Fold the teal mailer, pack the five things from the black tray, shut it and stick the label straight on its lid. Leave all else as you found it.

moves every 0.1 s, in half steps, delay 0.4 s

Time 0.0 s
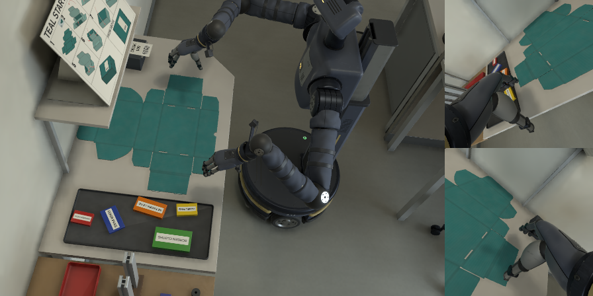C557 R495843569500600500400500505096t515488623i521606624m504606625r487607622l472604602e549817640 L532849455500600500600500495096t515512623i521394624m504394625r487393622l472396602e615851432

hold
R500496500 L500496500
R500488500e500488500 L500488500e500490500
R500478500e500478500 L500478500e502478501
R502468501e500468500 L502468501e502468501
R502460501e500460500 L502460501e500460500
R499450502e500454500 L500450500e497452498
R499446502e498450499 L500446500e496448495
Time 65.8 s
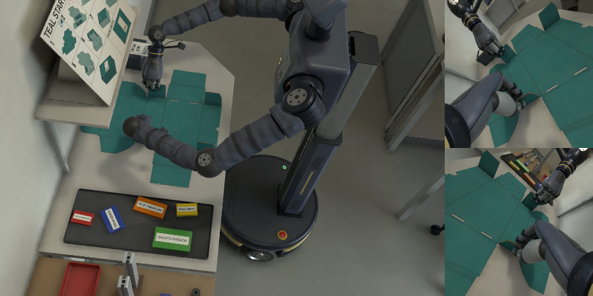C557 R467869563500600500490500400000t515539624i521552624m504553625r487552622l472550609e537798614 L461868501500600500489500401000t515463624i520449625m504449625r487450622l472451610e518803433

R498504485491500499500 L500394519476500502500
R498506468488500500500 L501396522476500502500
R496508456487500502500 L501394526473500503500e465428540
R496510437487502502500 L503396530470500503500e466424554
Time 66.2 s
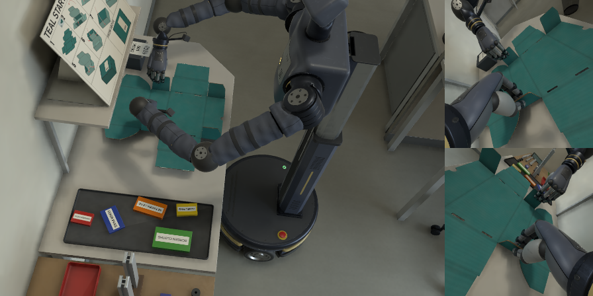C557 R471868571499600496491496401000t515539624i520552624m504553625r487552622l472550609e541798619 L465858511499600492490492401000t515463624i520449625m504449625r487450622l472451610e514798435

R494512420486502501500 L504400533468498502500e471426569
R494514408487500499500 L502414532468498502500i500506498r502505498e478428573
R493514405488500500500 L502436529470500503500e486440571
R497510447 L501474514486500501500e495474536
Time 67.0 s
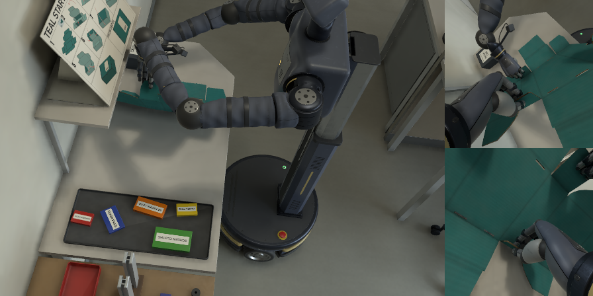C557 R468870547498597478491478403000t515538624i520552624m504552625r487551622l472550609e538806608 L466816521495587452491452413000t515463624i521449625m504448625r487449623l472451610e502769456

R506496564513500498500 L497594473529500498500e529568443
R504496549513500498500 L498596476527500497500e531564456
R503498534511500497500 L498598476524500498500e529558466
R502498520510500499500 L497592477522500499500e530556476
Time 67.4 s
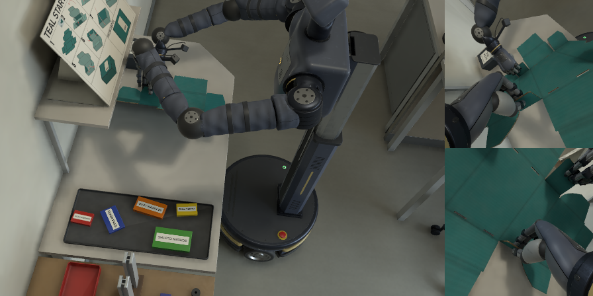C557 R469869559498599484491483402000t515538624i520552624m504553625r488552622l472550609e540803614 L465826518497593464491464407000t515463624i521449625m504448625r488449623l472451610e504777447

R501498510509500501500 L500584481520500498500e529554487
R501498503507500500500 L499578486517498499500e525546494
R500500500508502498500 L499576486514498499500
R500478496510500499500 L499556490514500499500
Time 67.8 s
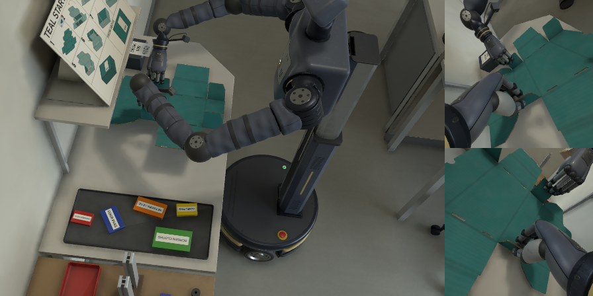C557 R470869570500600493491493401000t515539624i520552624m505553625r488552622l472550609e541799619 L465847513498599484490484402000t515463624i521449625m504448625r488450623l472451610e510791437

R500438488514500499500 L500526496512500500500
R498410485520500498500e484446516 L500504500509500501500
R500404481520500498500e477436512 L504502505507500500500
R498406480520502498500e476440505 L503504514508498498500t502487496r501505497
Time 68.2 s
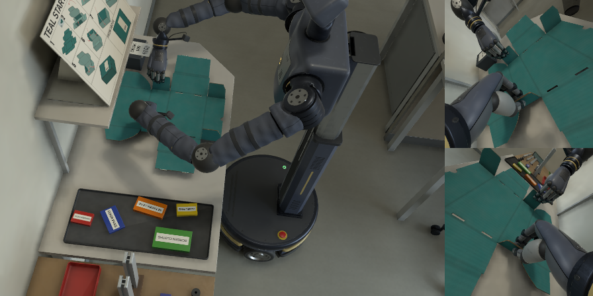C557 R471869572500600499490499400000t515539624i520552624m505553625r488552622l472550609e541798619 L465865510500600497490497401000t515463624i521449625m504448625r488450623l472451610e516802435

R498406480523502497500 L503504523510498499500
R497406477523500497500 L504506533510500499500
R497406477525500496500 L506508545511500497500t502486495i499505498m500502499r500503498
R497410473527500497500 L509510563513500498500
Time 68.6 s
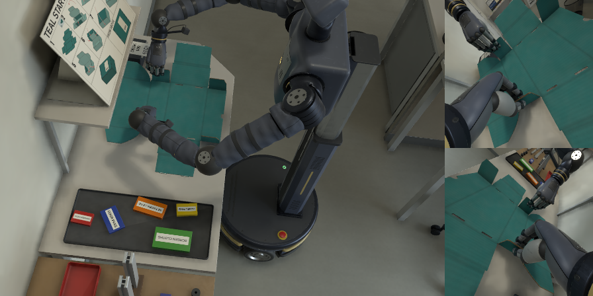C557 R471852569501599512491512401000t515539624i520552624m505553625r488552622l472550609e538788622 L465868510500600505490505401000t515463624i521449625m504449625r488450622l472451610e518805435

R495414469530500497500 L510512581513500498500
R497428470528500496500 L511512588513500498500
R496446475525502496500e468450456 L510512585511500497500i500505498r500501499
R497480489513500498500e485478477 L506508541
